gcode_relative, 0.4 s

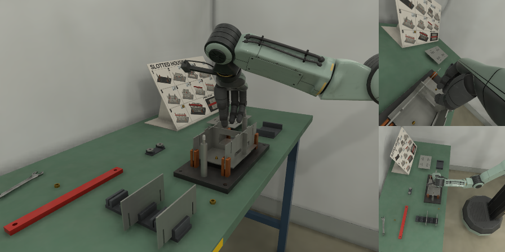R 727 -54 139, 2 -6 -100, 6 -100 6, 13, tips 19 40 149, 27 73 150, 5 72 150, -16 73 145. Base. Camera 494 685 390, 41 -85 -33, -90 -43 -2

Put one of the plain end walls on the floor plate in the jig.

G91 G1 X1.7 Y10.2 Z3.9 A0.0 B0.0 C2.5 S16.8
M100 (thumb) -0.4 -2.8 0.0
M100 (index) 0.4 1.9 0.0
M100 (middle) 0.0 1.9 0.0
M100 (ring) 0.0 1.9 0.0
